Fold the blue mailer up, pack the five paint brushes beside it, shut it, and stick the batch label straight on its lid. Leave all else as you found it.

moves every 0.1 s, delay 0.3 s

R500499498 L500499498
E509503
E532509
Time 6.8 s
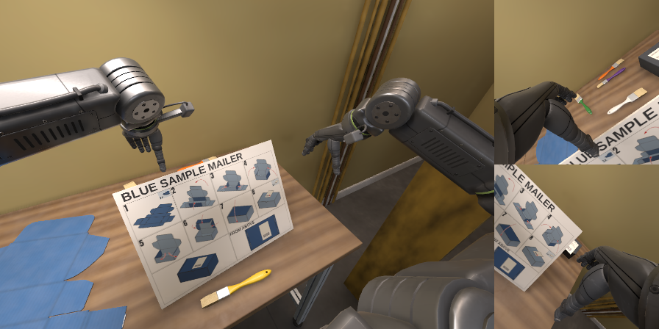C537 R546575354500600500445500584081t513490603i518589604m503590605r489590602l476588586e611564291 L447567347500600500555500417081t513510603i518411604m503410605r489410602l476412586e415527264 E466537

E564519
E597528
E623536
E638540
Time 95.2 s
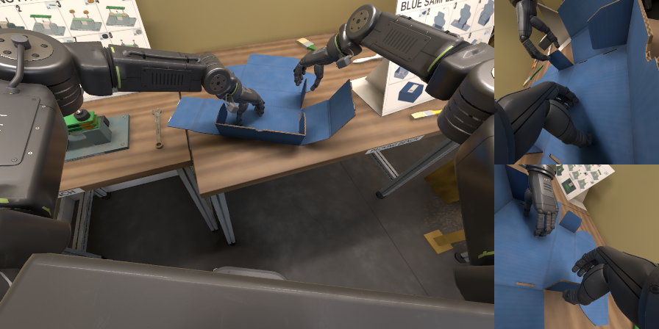C557 R544597386500600500418500557034t513516605i518562605m503562606r490563602l477565592e582546303 L502613367501600501415501447060t513497604i517425605m503424605r490424602l477424591e423544316 E506557

R499511500t500498501i500500501r500498500l500497500
R499511500t500502500i500496500m500495500r500495500l500495500
Rt500502501i500496500r500495500l500495500
Ri500495500m500496500 Lm500500502
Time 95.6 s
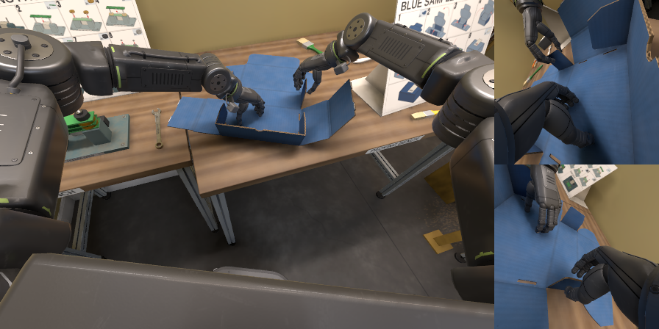C557 R544601386500600500418500557025t513521604i518559605m503560605r490560602l477561592e582548303 L501613367500600501415501447060t513497604i517425605m503424605r490424602l477424591e423544316 E506557

Rt500503500i500495500m500495500r500495500l501495500 Li500499500
Rt500504500i500495500m500495500r500495500l501495500
Rt499500500i500495500m500495500r500495500
Ri500495500m500495500r500495500l500501500
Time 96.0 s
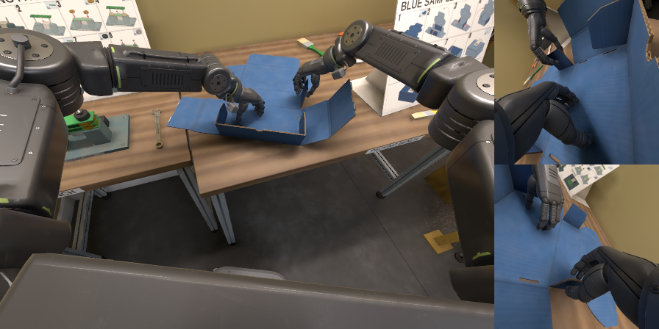C557 R544603386500600500418500557019t513523604i518554605m503555605r490554602l476555592e582550304 L502613367501600501415501447061t513497604i517425605m503424605r490424602l477424591e423544316 E506557

Ri500495500m500495500r500494500l500501500 Lt498494501m501500502
Rt501501500i500494500m500495500r500494500
Ri500495500m500495500r500500499
Rt501506499i500498499m500500499r500497499l500499500
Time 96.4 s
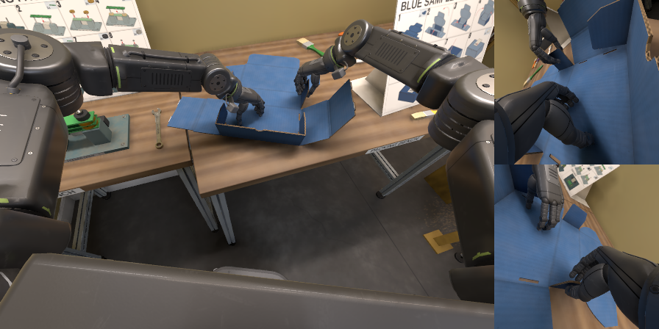C557 R544603386500600500418500557013t512523605i518548605m503549605r490548602l477552592e582550304 L502613367501600501415501447061t513497604i517424605m503424605r490424602l477424591e423544316 E506557

Rt502514497i499496498m500499499r500496498 Li500501500
Rt502520494i499493496m500498498r501497499l500498500
Rt503521492i499494496r501495498
R500501501t503522493i500497498m500496499r501495498
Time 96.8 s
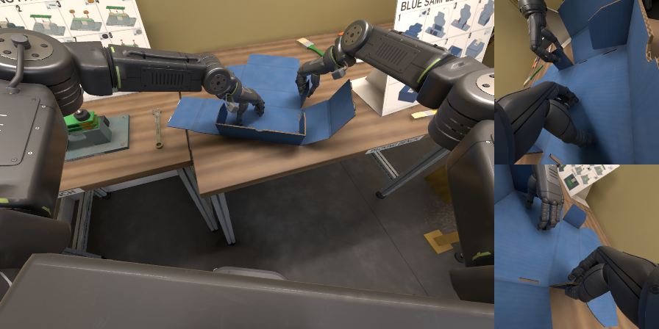C557 R544603386500600500418500557008t512523605i518542605m503544605r489547603l477553592e582550304 L502613367501600501415501447061t513497605i517424605m503424605r490424602l477424591e423544316 E506557

Rt503521493i500496498m500496499l500497499 Lt499494500
Ri500497498
hold
Rl500498500 Lt499494499
hold
